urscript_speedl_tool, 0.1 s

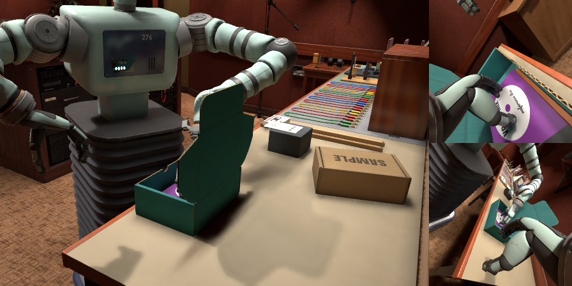R -276 295 622, 16 98 -9, 76 -6 64, 62, tips 12 3 104, 18 77 105, 4 76 105. L -37 416 768, 12 99 -6, 46 0 89, 52, tips 12 -9 105, 18 -77 105, 3 -70 106. Base. Camera 1278, 2 36 93, 100 -4 0

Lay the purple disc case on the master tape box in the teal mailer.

speedl(in_tool([0.000, 0.000, 0.000, 0.00, 0.00, 0.00]), a=5) # right
rq_move(60) # right
set_thumb([0.000, 0.000, 0.000]) # right
set_index([0.000, 0.000, 0.000]) # right
set_middle([0.000, 0.000, 0.000]) # right
speedl(in_tool([0.000, 0.000, 0.000, 0.00, 0.00, 0.00]), a=5) # left
rq_move(118) # left
set_thumb([-0.002, -0.032, -0.006]) # left
set_index([-0.006, 0.060, 0.007]) # left
set_middle([0.000, 0.015, -0.005]) # left
set_base([0.000, 0.000, 0.00])
